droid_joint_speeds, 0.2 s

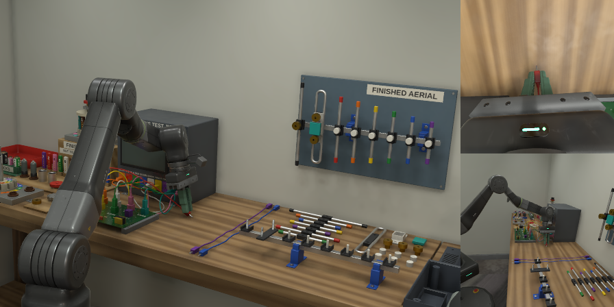R joints -63 52 59 -13 73 -71, 442 500 28, 17 -15 -97, -66 -75 0, 12. Torso joints 320. Base. Camera 99 -1245 644, 26 94 -24, 97 -25 4

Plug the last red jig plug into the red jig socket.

[-0.09, -0.29, 0.19, -0.20, -0.15, -0.48, 1.00, 0.000, 0.000, 0.000, 0.00]
